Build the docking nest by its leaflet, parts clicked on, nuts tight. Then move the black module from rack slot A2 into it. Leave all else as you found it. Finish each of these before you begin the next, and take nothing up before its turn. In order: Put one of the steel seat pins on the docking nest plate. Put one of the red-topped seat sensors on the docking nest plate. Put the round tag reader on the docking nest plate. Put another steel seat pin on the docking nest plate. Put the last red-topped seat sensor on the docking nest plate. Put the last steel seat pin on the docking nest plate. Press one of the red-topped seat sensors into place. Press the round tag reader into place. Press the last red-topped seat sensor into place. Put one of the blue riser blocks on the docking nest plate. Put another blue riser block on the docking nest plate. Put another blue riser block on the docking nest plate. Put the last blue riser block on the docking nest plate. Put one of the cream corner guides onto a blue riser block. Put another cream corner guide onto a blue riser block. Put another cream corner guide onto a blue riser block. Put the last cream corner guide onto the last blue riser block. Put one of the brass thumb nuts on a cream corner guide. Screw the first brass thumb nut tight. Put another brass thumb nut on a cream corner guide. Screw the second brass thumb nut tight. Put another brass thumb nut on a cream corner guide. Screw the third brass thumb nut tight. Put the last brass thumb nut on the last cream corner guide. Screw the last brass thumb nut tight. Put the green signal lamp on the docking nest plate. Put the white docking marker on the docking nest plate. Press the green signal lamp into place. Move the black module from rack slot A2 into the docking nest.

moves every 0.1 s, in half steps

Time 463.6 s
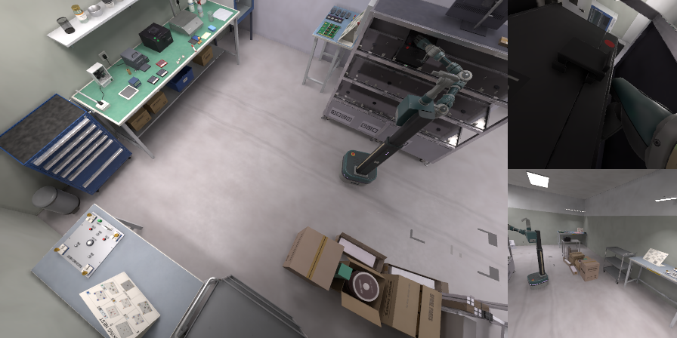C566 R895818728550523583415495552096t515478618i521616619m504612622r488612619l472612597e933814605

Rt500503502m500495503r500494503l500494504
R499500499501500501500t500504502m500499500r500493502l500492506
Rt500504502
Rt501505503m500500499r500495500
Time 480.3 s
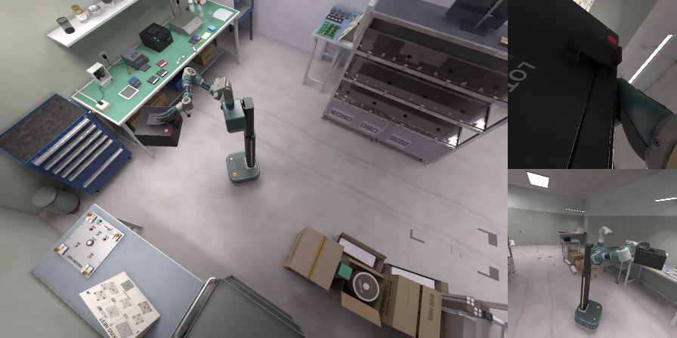C566 R330805486401510501498490400039t523532622i529600624m504570623r487581622l472582609e371806591

B517503514
B513502511
B509501507
B505500504
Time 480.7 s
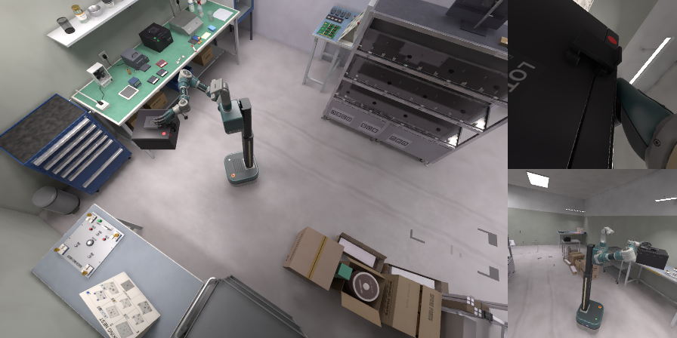C566 R327805480401510498501490400039t523532622i529600624m504570623r487581622l472582609e364806586

B502499502
B503495505
B507490510
B512485516
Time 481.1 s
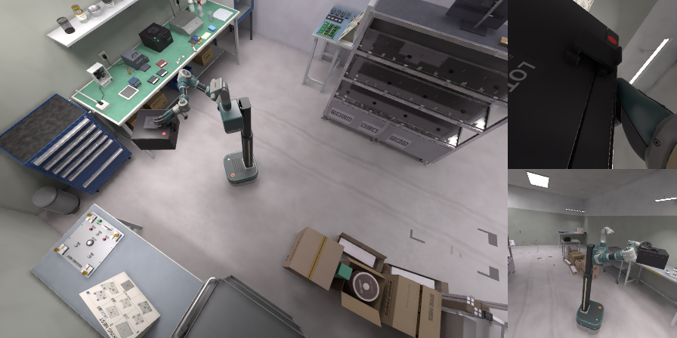C566 R326804479401510496503490401039t523532622i529600624m504570623r487581622l472582609e361806586

B517480521
B521475526
B525470531
B529465535
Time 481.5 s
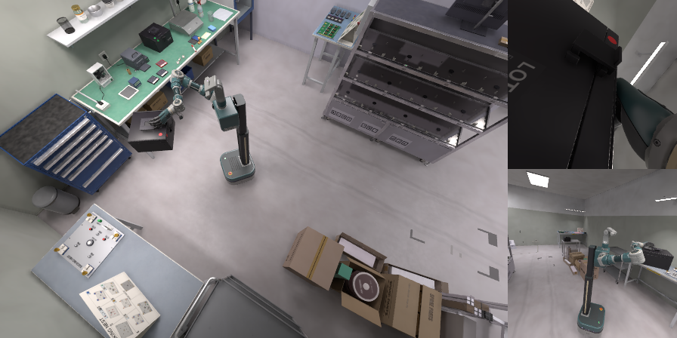C566 R319805477401510490509490401039t522532622i529600624m504570623r487581622l472582609e347806585

B532461540
B535458544
B539455548
B542451551
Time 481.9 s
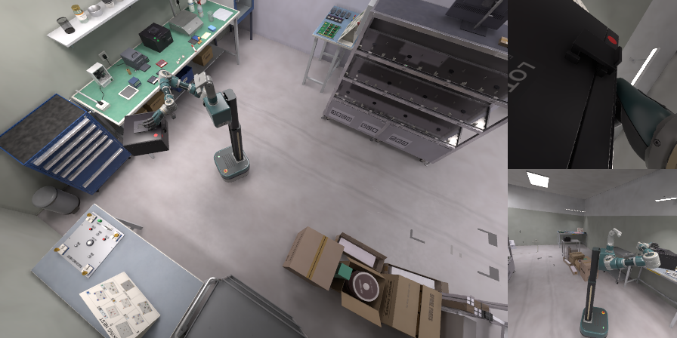C566 R307805471403510476523490403039t522532622i529600624m504570623r487581622l472582609e323806583

B545448554
B546446557
B548445559
B550443561
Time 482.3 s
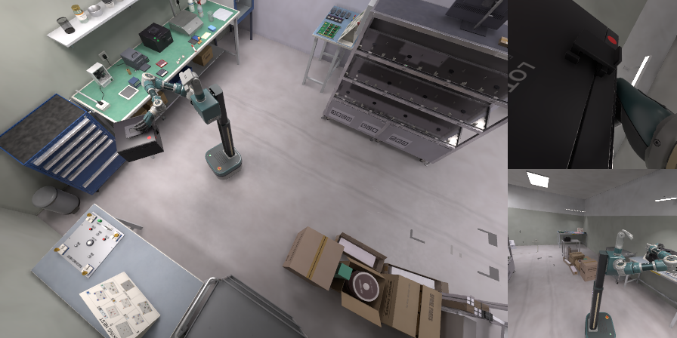C566 R295805464408510463536490407039t522532622i529600624m504570623r487581622l472582609e292806575

B551442562
B552441563
B552441563
B552441563
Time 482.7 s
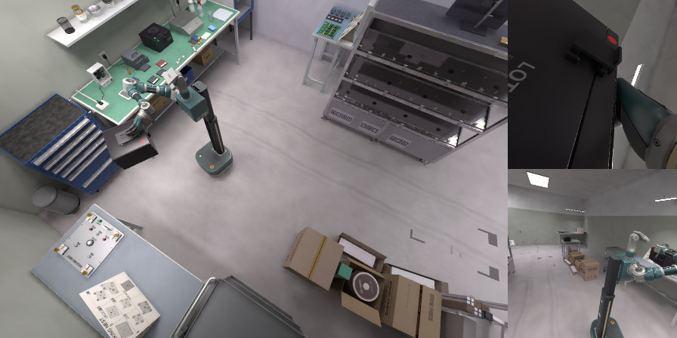C566 R280805450417510445554490416039t522532622i529600624m504570623r487581622l472582609e259806560

B551441563
B550442562
B549444560
B547446557
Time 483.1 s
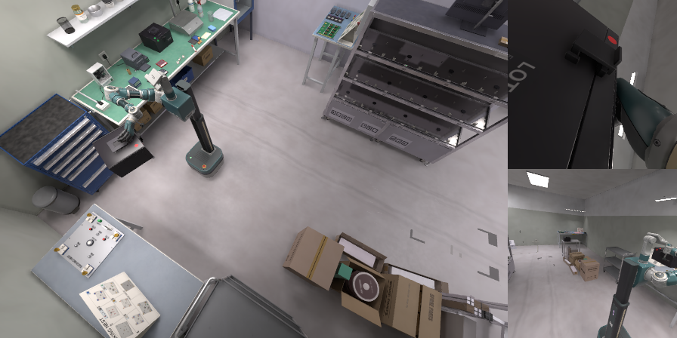C566 R271805437426510433566490426039t523532622i529600624m504570623r487581622l472582609e230806540

B545448555
B542451552
B540454549
B536457545
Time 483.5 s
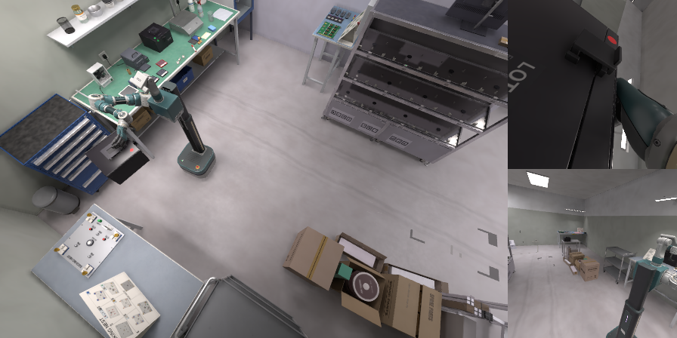C566 R264805422438510422577490437039t522532622i529600624m504570623r487581622l472582609e208806520

B533461541
B529465537
B526469532
B521473527
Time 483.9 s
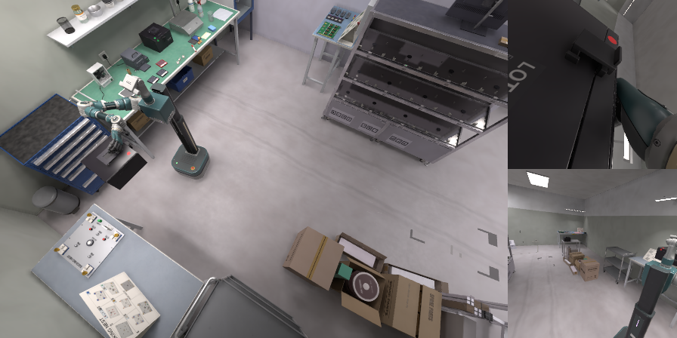C566 R261805414446510417583490445039t523532622i529600624m504570623r487581622l472582609e195806503

B517478522
B513484517
B509489511
B504494506
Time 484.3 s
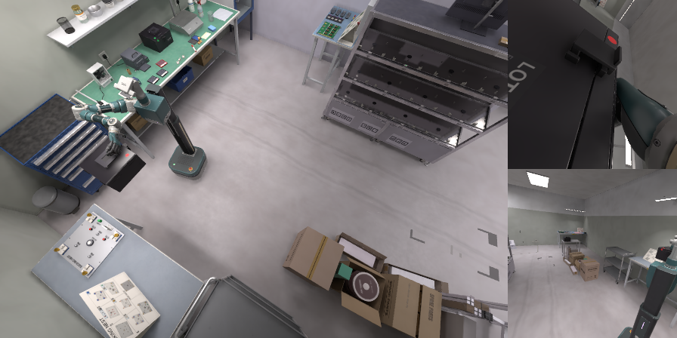C566 R259805409450510414586490449039t522532622i529600624m504570623r487581622l472582609e189805495

hold
hold
hold
hold
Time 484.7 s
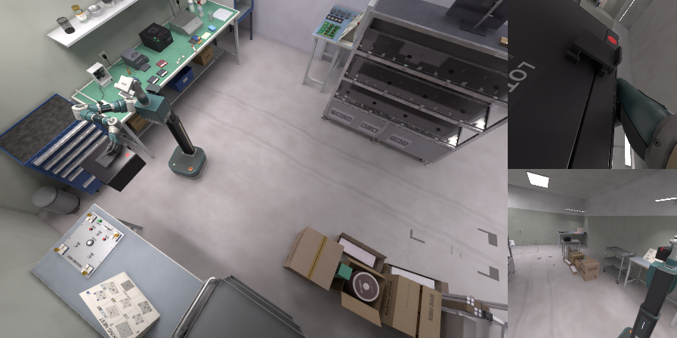C566 R260805409450510414586490450039t523532622i529600624m504570623r487581622l472582609e188806494

hold
hold
hold
hold
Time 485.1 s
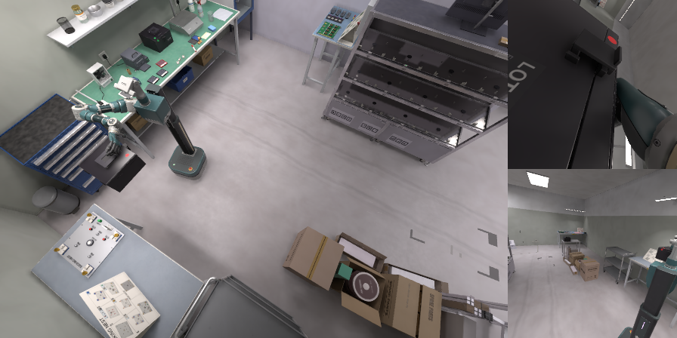C566 R259805409450510414586490449039t522532622i529600624m504570623r487581622l472582609e188806494

R504492504
B504499500
B510497500
B519495500
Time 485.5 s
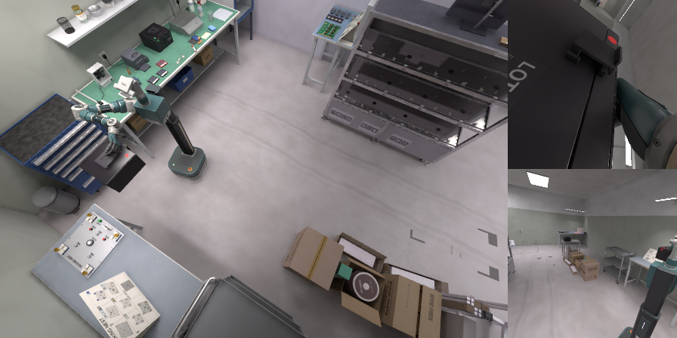C566 R259805407450510414586490450039t523532622i529600624m504570623r487581622l472582609e187806493

B526493500
B533491500
B539490500
B544488500
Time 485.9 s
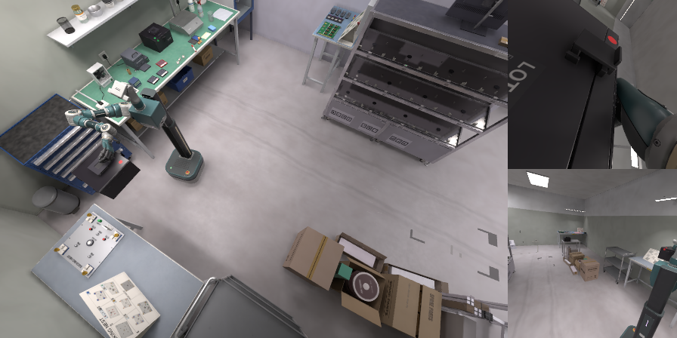C566 R252805396450510414586490449039t523532622i529600624m504570623r487581622l472582609e180806482

B548487500
B551486501
R503492505 B554486500
B556485500
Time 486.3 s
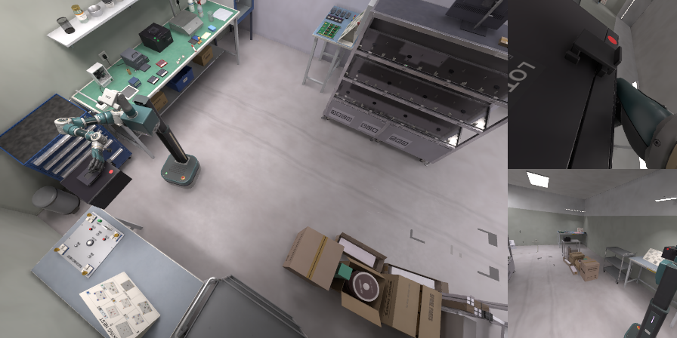C566 R241805378451510414586490450039t523532622i529600624m504570623r487581622l472582609e170806464

B557485500
B556485501
B554486500
B551486500
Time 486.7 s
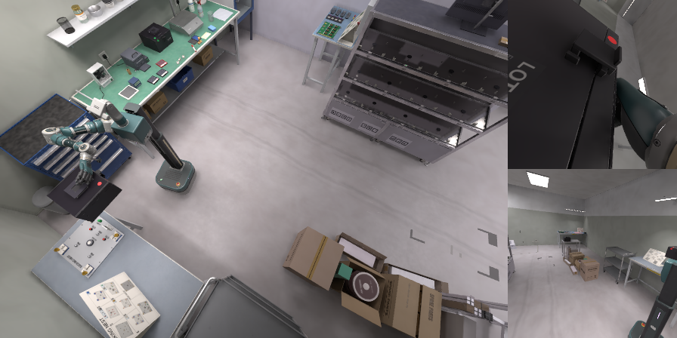C566 R228805355450510414586490450039t523532622i529600624m504570623r487581622l472582609e158806443

B548487500
B544488501
B539490500
B532491500
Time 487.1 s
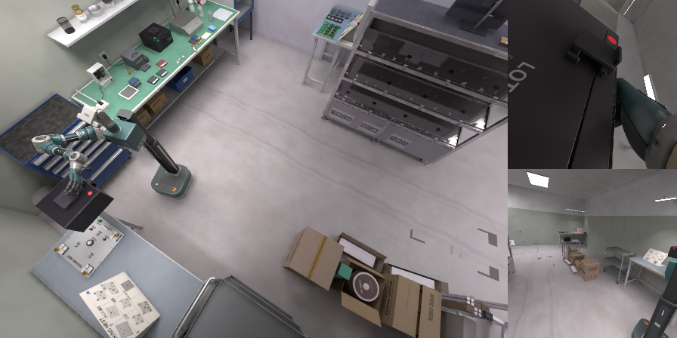C566 R219805340451510414586490450039t522532622i529600624m504570623r487581622l472582609e148806427

B526493500
B519495500
B511497500
hold
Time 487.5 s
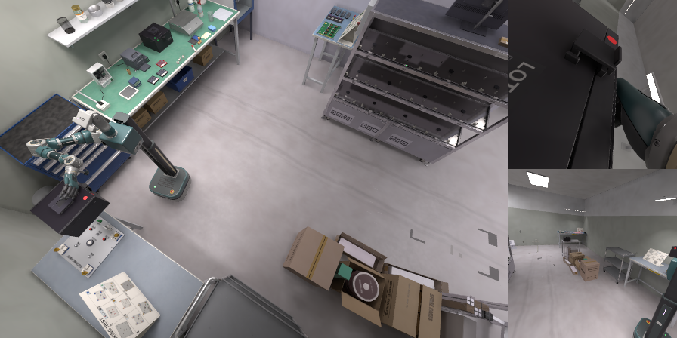C566 R215805334450510414586490450039t522532622i529600624m504570623r487581622l472582609e144806420

hold
R500502500 B500500500
R494514489
R485530475
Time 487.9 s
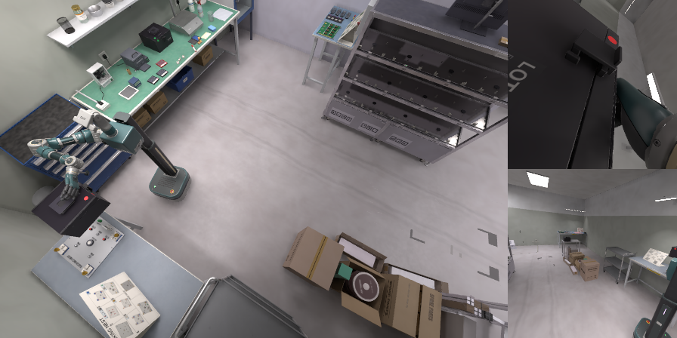C566 R215808333451510414586490450039t523532622i529600624m504570623r487581622l472582609e143807419

R481534470
R481542470
R481548467
R477558460e488548489
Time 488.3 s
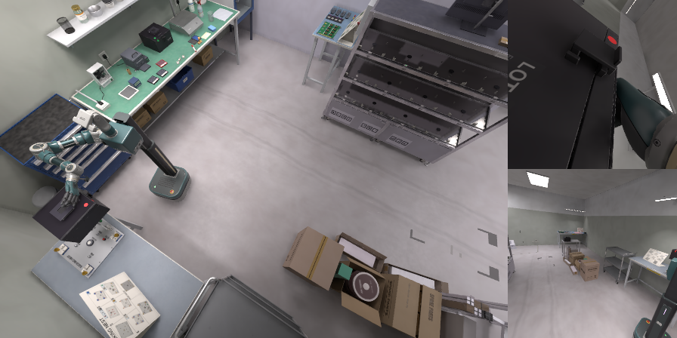C566 R210817326450510414586490450039t522532622i529600624m504570623r487581622l472582609e141815417

R472564453496500499500
R469572451
R469574451
R469572451
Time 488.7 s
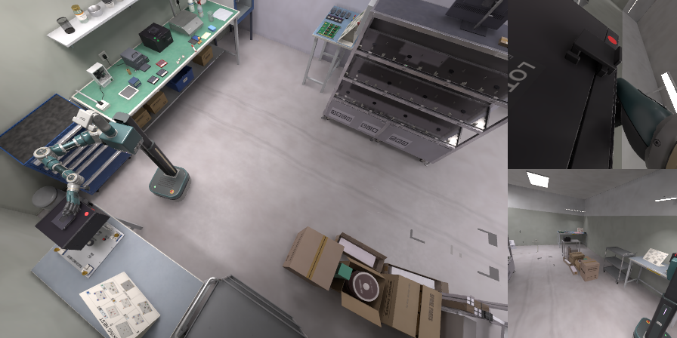C566 R203835314450511414586490449039t522532622i529600624m504570623r487581622l472582609e139826415

R469570451
R469570451e502556489
R470572449
R470568446496498499500
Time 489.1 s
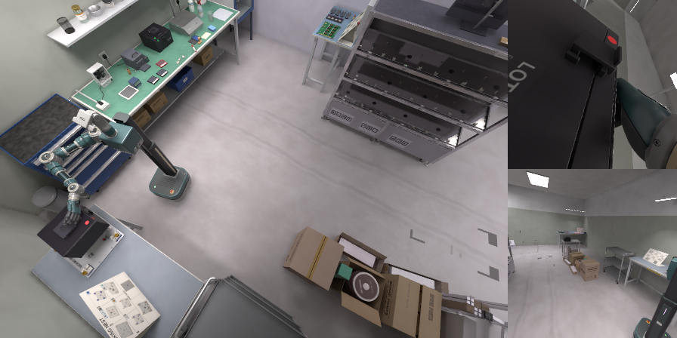C566 R196850304450511414586490449039t522532622i529600624m504570623r487581622l472582609e139837413

R469566445
R469560442
R470554444494500500500
R478550456
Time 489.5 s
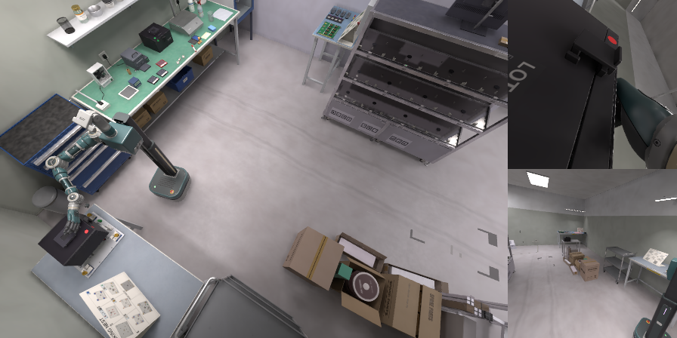C566 R188866290450511414586490449039t522532622i529600624m504570623r487581622l472582609e142848410

R489550474e521544486
R498546490e515544495
R503538500e513544498
R504526504e510540501
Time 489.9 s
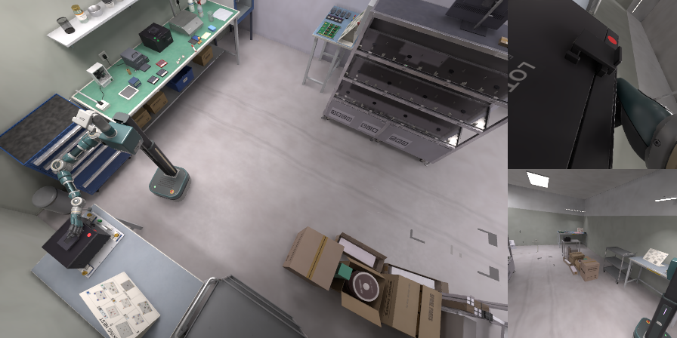C566 R186878287451511414586490450039t522532622i529600624m504570623r487581622l472582609e144856409

R504518504e510530498
R506502503e508518497
Re507510495
R504488504
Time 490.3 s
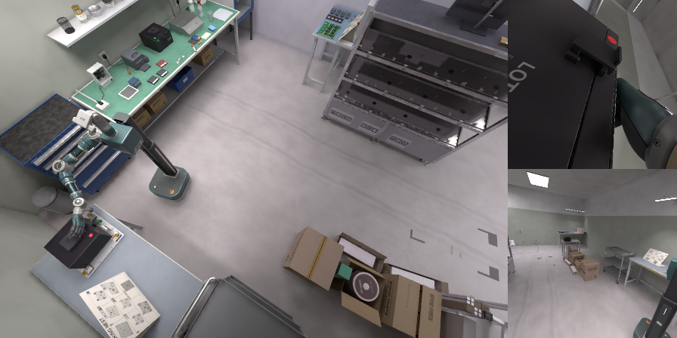C566 R186880287451511414586490450039t522532622i529600624m504570623r487581622l472582609e145859409

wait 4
R503488503
hold
hold
hold
R506494503
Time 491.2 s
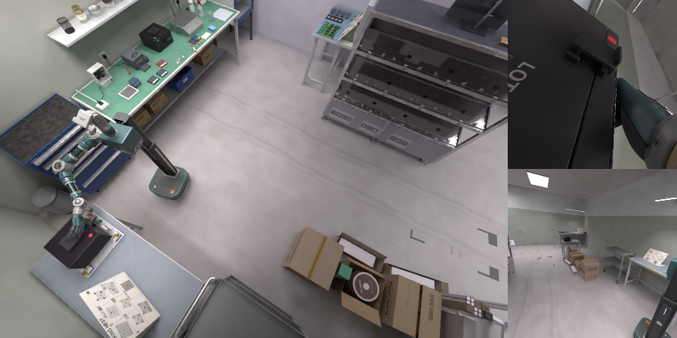C566 R186880287451511414586490450039t522532622i529600624m504570623r487581622l472582609e145859409

R506498503
R507504501
R506506503496500502500
R504506501
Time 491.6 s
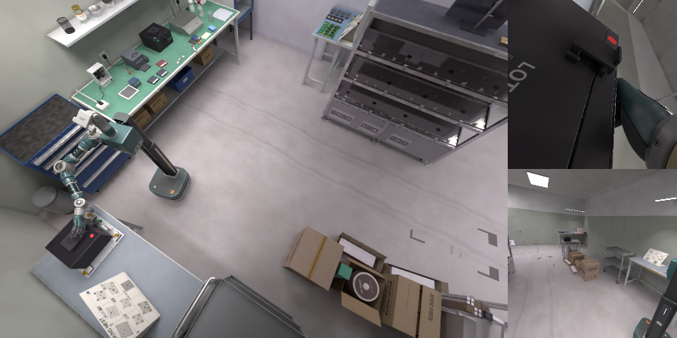C566 R186883287451511414586491450039t522532622i529600624m504570623r487581622l472582609e146861409

R503506503497500500500
R504502504499500499500
R506498505501502499500
R504496504503502500500
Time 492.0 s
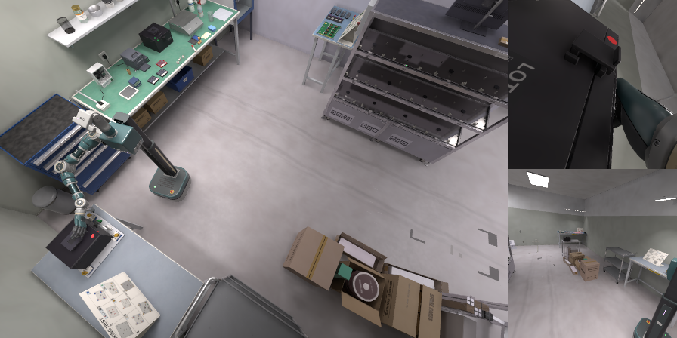C566 R186885287450512414586491449038t521532622i527600624m504570623r487581622l472582609e146862409

R504496504503500500500
hold
hold
hold
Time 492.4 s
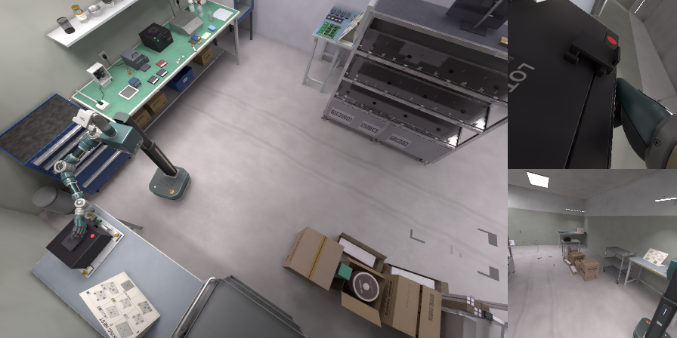C566 R186885287450513414586491449038t521532622i526600624m504570623r487581622l472582609e146861409

hold
R506496503
R506500503
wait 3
R506502500504502501500t500519493i497480502
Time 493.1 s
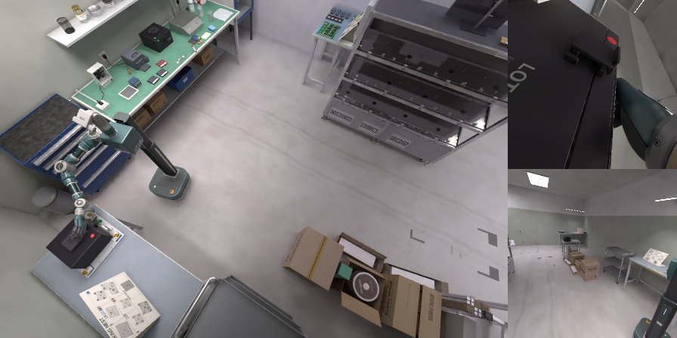C566 R186885287450513414586491449038t520532622i526600624m504570623r487581622l472582609e146862409

Rt501500500i500500501
Rt500499500i500501500m500501500r500501500l500501500
Rt500498500i500501500m500502500r500502500l500502500
Rt500498500i499502499m500503500r500503500l500503500
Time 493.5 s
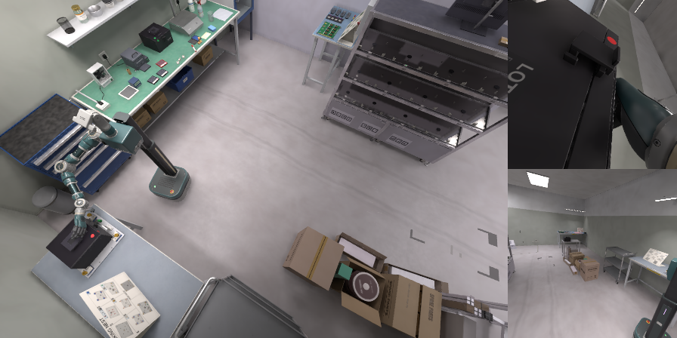C566 R186885287450513414586491449041t521530622i527601624m504571623r487581622l472583609e147862408

Rt500498500i499503499m500504500r500504500l500504500
Rt498483502i497507499m500514501r500508500l501505500
Rt495468502i496512497m500519502r500513500l501508499
Rt494458501i494518493m500522502r500516500l501510497
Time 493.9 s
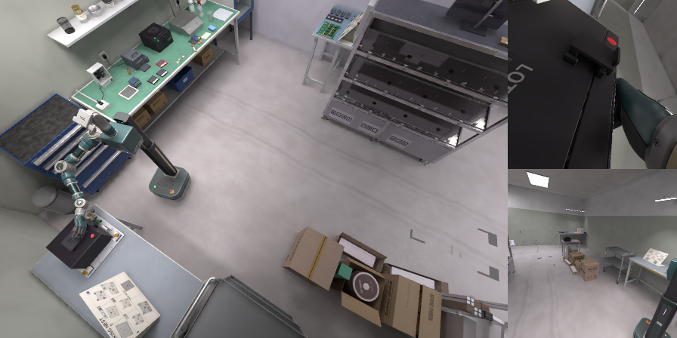C566 R186885287451513414586491450049t520528622i526603624m504580623r487588622l472589609e147862408

Rt494449495i493522488m500519501r500517499l500513494
Rt495447487i494524483m500518499r500517496l500511494
Rt498466482i493524479m500518495r500516493l500513492
Rt500482487i492521477m500514494r500510495
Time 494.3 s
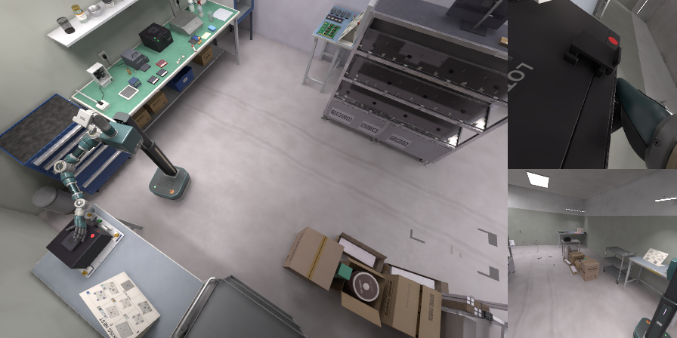C566 R186885287450514415585493449096t514470615i521631608m504609624r487612618l473603603e147860408

R503504505t501496496i497506492m500507496r500503498l499508495
Rt501510505i502494505m500502499l499504497
Rt501513508i503489512l499503497
Rt502511506i502490510
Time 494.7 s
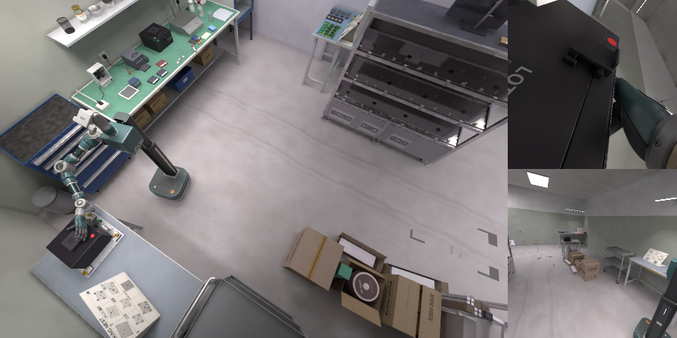C566 R187886287450515415585492448096t515473615i520632605m504616620r487616616l473610598e147861408

Rt501506503i501493507
Rt500503501i500495504l499504497
Rt496502500i500495504
Rt500501499i500496503l499503498
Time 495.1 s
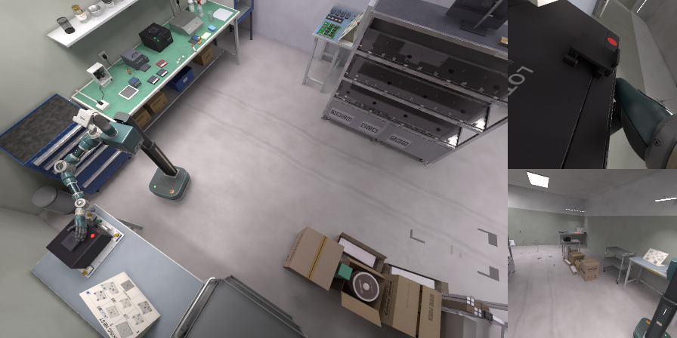C566 R186886287450515415585492448096t514479618i521625612m504616620r487616616l472612597e147861408

Rt501500500i501500500
Rt502503502i500497502m500498501r500499501l500499501
Ri500497501
R505498507t500504502i500496502m500498501r500499501
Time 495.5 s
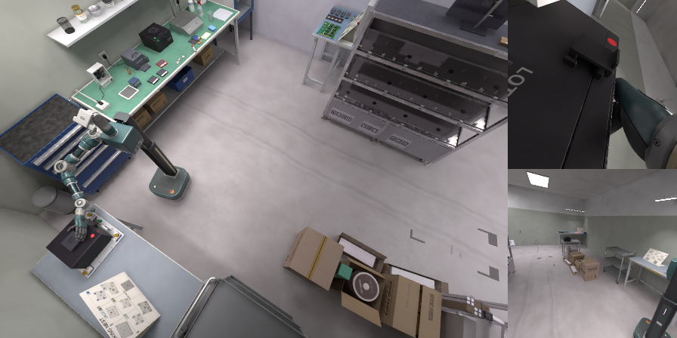C566 R187886287450515415585492448096t515481619i521623613m504614621r487615617l472612597e147861408

R514496515503500500500l500499501
R523492529504500501500m500499500
R535486542507500501500t501502500m500499500r500499500
R546482557507498501500t500503501i500498501r500501499l500501499
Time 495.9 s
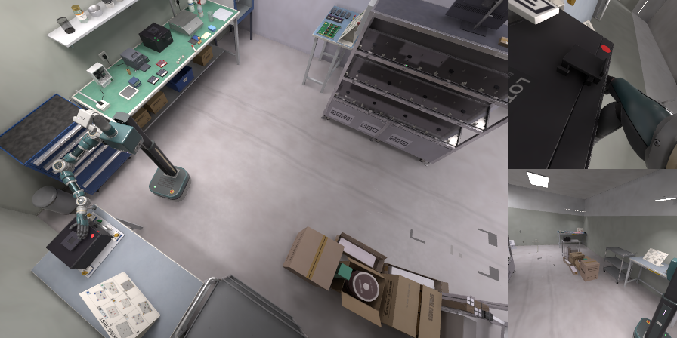C566 R190885292450517415585494448096t515484620i521620614m504613621r487614618l472611598e145858409

R556474569508498500500t500504501i500498501
R558472579510500498500t500494498i500499502m500503499
R558466585510500498500i500499502l500502498e488462505
R557468586508500500500i500498502
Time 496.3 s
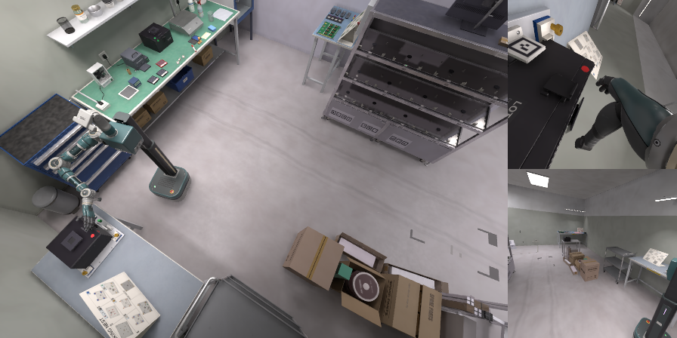C566 R201880307451523416586496449096t515482619i521619616m504615620r487615617l472610598e142852410

R556466585508500500500t500499499i500497502m501500500
R555468582508500500500t500499499i500496502l499504497
R552468577508500500500e507474493
R546474568508500500500l499503498e508476491
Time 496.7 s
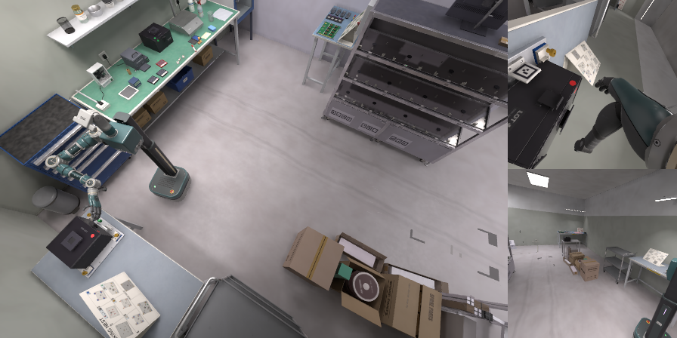C566 R212874323451528417586499449096t515480618i521615618m505615620r487615617l472612597e142847410

R538478556506500500500i500500501m499500500e508478491
R526486537506500500500e505488494
R514490518503500500500e503492497
hold
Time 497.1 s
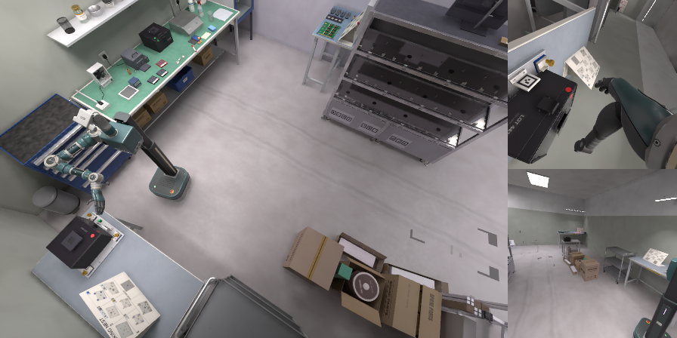C566 R217871331452531418586500449096t515479618i521615619m504615620r487615617l472613596e143843409

hold
hold
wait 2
R503502500
R503504500
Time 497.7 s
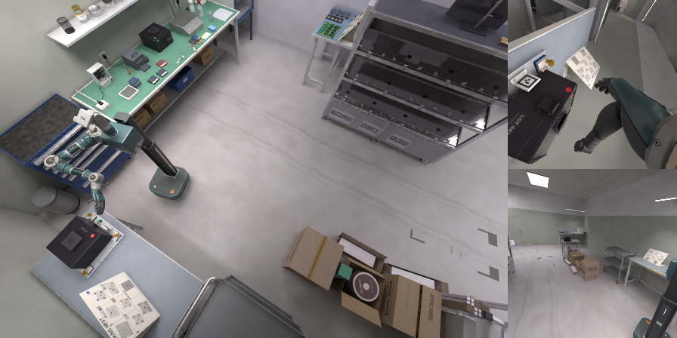C566 R217871331452531418586500449096t515479618i521615619m504615620r487615617l472613596e143843409

hold
hold
hold
hold
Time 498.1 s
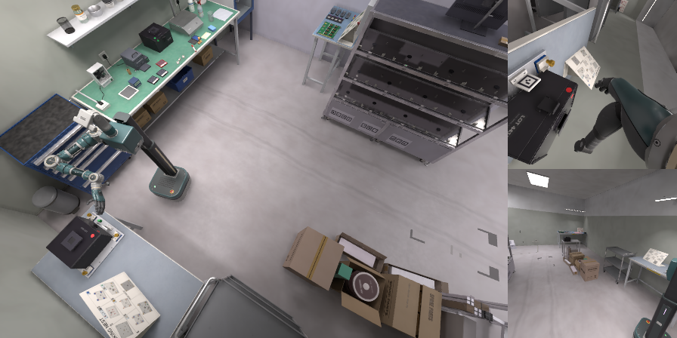C566 R217871331452531418586500449096t515479618i521615619m504615620r487615617l472613596e143844409

hold
hold
hold
hold
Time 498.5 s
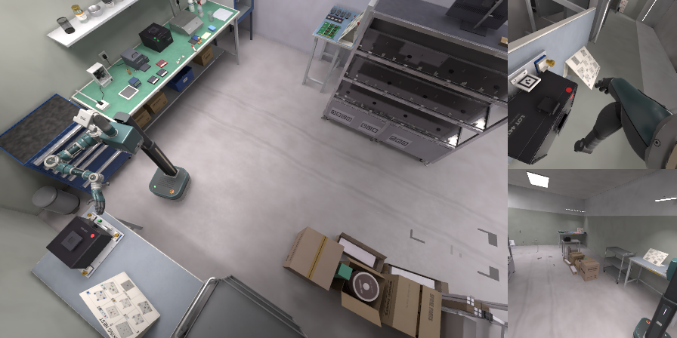C566 R217871331452531418586500449096t515479618i521615619m504615620r487615617l472613596e143844409

hold
hold
hold
hold
hold
hold
hold
R504500501
done
